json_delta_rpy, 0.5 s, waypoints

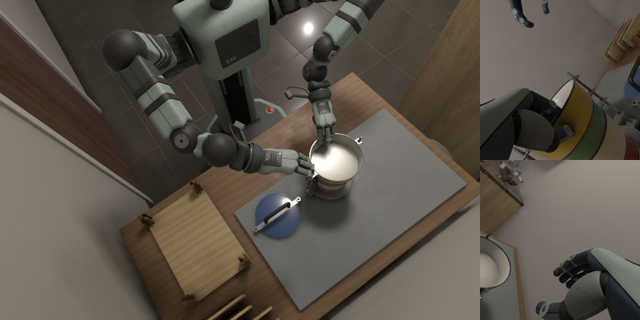R 586 -88 345, 23 33 -91, 53 75 41, 40, tips 13 13 104, 17 66 105, 3 66 105, -10 66 103. L 493 66 179, 46 -16 -87, -82 32 -48, 1, tips 15 -35 103, 19 -45 105, 2 -51 107, -11 -40 103. Base. Camera 802 -250 1031, -41 8 -91, 48 87 -14

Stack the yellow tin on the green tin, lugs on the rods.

{"right": {"position": {"x": -1.8, "y": -9.5, "z": -32.5}, "rotation": {"roll": 1.0, "pitch": 0.4, "yaw": -7.0}, "grip": 0.52, "thumb": {"thumb_x": 0.0, "thumb_y": -1.0, "thumb_z": 0.0}, "index": {"index_x": 0.0, "index_y": 1.0, "index_z": 0.0}, "middle": {"middle_x": 0.0, "middle_y": 0.3, "middle_z": 0.0}, "ring": {"ring_x": 0.0, "ring_y": 1.0, "ring_z": 0.0}}, "left": {"position": {"x": 0.3, "y": 0.1, "z": 0.2}, "rotation": {"roll": 0.0, "pitch": -0.1, "yaw": 0.0}, "grip": 0.03, "thumb": {"thumb_x": 0.0, "thumb_y": 1.1, "thumb_z": 0.2}, "index": {"index_x": 1.0, "index_y": -1.0, "index_z": 0.1}, "middle": {"middle_x": -0.1, "middle_y": -0.6, "middle_z": -0.1}, "ring": {"ring_x": 0.0, "ring_y": -1.0, "ring_z": 0.0}}}
